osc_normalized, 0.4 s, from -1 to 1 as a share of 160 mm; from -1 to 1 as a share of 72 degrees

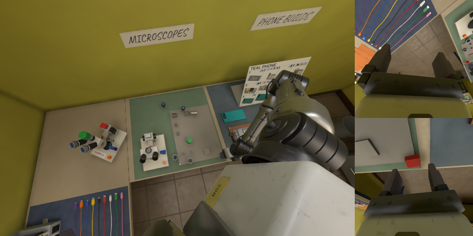R 9 -298 825, 2 15 -99, -63 -77 -13, 60. L 325 375 1142, 0 0 -100, 0 -100 0, 94. Base. Head -50 69. Camera 196 -43 1646, 23 -28 -93, -77 -64 0

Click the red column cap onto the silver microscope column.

[0.003, 0.020, -0.112, 0.006, 0.004, 0.000, -0.27, 0.000, 0.000, 0.000, 0.000, 0.000, 0.000, -1.00, 0.000, 0.000, 0.000, 0.000, 0.000]
